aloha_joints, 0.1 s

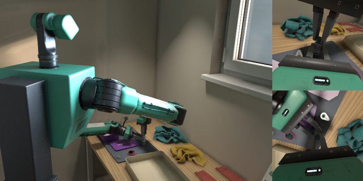R joints 61 38 -77 81 -111 82 -32, 644 -250 86, -1 0 -100, 96 -28 -1, 17. L joints 34 -9 -44 50 -91 36 -81, 641 -240 52, 25 -92 -31, -97 -26 0, 25. Torso joints 734. Base. Camera -774 -633 812, 92 28 -28, 30 -95 2
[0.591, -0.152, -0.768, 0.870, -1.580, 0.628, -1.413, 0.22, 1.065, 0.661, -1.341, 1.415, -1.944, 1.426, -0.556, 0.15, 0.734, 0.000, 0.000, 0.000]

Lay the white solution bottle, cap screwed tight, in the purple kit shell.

[0.591, -0.152, -0.769, 0.870, -1.580, 0.629, -1.417, 0.17, 1.034, 0.655, -1.293, 1.419, -1.981, 1.447, -0.077, 0.06, 0.734, 0.000, 0.000, 0.000]
